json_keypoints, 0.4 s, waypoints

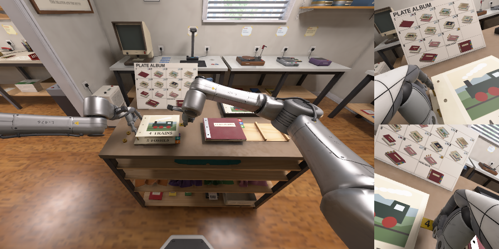R 634 11 64, 0 17 -99, 98 -17 -3, 0, tips 22 48 87, 19 53 135, 7 47 80, -11 44 72. L 633 256 65, 2 -34 -94, -100 -5 0, 64, tips 10 5 134, 13 -104 135, 7 -47 75, -11 -44 66. Base. Head 0 42. Camera 140 2 516, 74 0 -67, 0 -100 0
{"right": {"points": [634.4, -9.5, 182.5, 624.2, 12.7, 64.5, 643.9, 9.3, 63.9], "thumb": [22.5, 47.7, 86.8], "index": [18.5, 52.8, 134.9], "middle": [6.8, 47.0, 80.5], "ring": [-10.7, 43.6, 71.6]}, "left": {"points": [631.4, 296.7, 177.7, 591.4, 253.6, 65.0, 675.4, 258.2, 64.8], "thumb": [9.5, 5.0, 133.7], "index": [13.3, -103.8, 135.2], "middle": [6.5, -47.0, 74.5], "ring": [-10.6, -44.3, 66.5]}, "base": [0.0, 0.0, 0.000], "head": [0.001, 0.732]}

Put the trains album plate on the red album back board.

{"right": {"points": [634.4, 0.0, 182.4, 624.2, 22.6, 64.5, 643.9, 19.3, 63.9], "thumb": [22.1, 47.5, 87.4], "index": [19.3, 46.0, 132.9], "middle": [6.7, 46.8, 80.7], "ring": [-10.7, 43.5, 71.6]}, "left": {"points": [631.3, 297.0, 177.6, 598.6, 254.0, 64.9, 668.2, 257.9, 64.8], "thumb": [9.4, 0.1, 134.6], "index": [16.1, -100.9, 136.2], "middle": [6.5, -47.0, 75.0], "ring": [-10.6, -44.4, 66.5]}, "base": [-0.6, 0.5, 0.000], "head": [0.003, 0.733]}
